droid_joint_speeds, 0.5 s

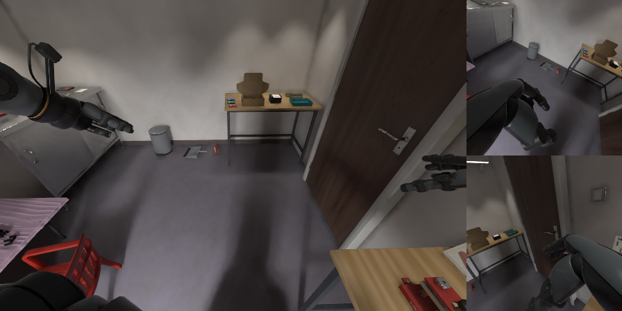R joints 10 78 13 123 -116 58 -94, 553 -224 416, 47 60 -65, 84 -53 12, 96, tips 17 -13 122, 29 106 123, 6 107 125, -18 107 121. L joints -29 64 73 115 -94 92 -100, 383 463 461, 54 -55 -64, -44 -83 34, 21, tips 17 -20 124, 26 -72 125, 6 -44 75, -13 -40 66. Torso joints 702. Base. Head 25 36. Camera 131 36 672, 73 33 -59, 41 -91 0

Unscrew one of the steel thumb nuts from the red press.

[-0.02, 0.00, 0.03, 0.01, 0.00, 0.00, 0.00, 0.00, 0.000, 0.000, 0.000, 0.000, 0.000, 0.000, 0.000, 0.000, 0.000, 0.000, 0.000, 0.000, 0.00, -0.01, 0.02, 0.01, 0.00, 0.01, -0.01, 0.78, 0.000, 0.000, 0.000, 0.000, 0.000, 0.000, 0.000, 0.000, 0.000, 0.000, 0.000, 0.000, 0.000, 0.191, 0.000, 0.003, 0.00, 0.00]
